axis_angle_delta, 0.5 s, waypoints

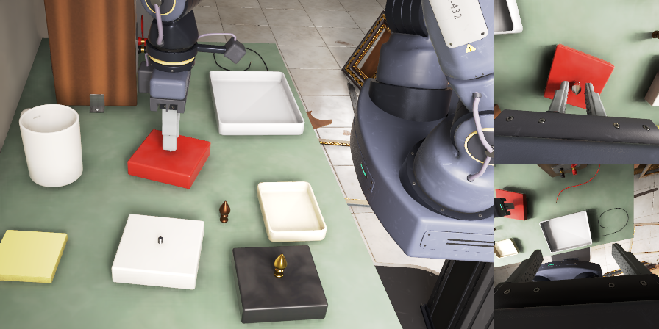R 433 -112 1115, 0 0 -100, 0 -100 0, 110. L 507 136 854, 0 0 -100, 0 100 0, 26. Camera 432 850 1320, -5 -81 -58, -100 0 9

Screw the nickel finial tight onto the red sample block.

right position: 0.0 0.0 0.0; rotation: 0.31 -0.95 0.01 0.1
left position: 0.0 0.0 0.0; rotation: 0.00 0.00 1.00 69.1
